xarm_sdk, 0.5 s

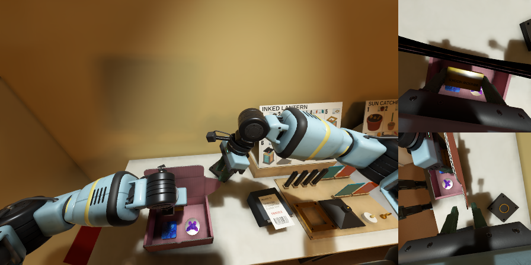R 440 -118 988, 0 30 -95, 100 -2 0, 31. L 411 58 873, 29 -1 -96, -3 -100 0, 77. Base. Camera 172 -11 1381, 79 -9 -61, -12 -99 0
right.set_servo_cartesian([440.4, -118.1, 987.6, -179.9, -17.5, 89.1])
right.set_gripper_position(237)
left.set_servo_cartesian([411.2, 58.1, 872.9, 180.0, -16.6, -1.5])
left.set_gripper_position(595)
base.move(0.0, 0.0, 0.0)

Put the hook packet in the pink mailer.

right.set_servo_cartesian([440.3, -117.9, 987.7, -179.9, -17.6, 89.1])
left.set_servo_cartesian([417.0, 40.0, 795.5, 179.9, -17.1, -1.2])
left.set_gripper_position(521)
base.move(-0.1, -0.1, 0.0)
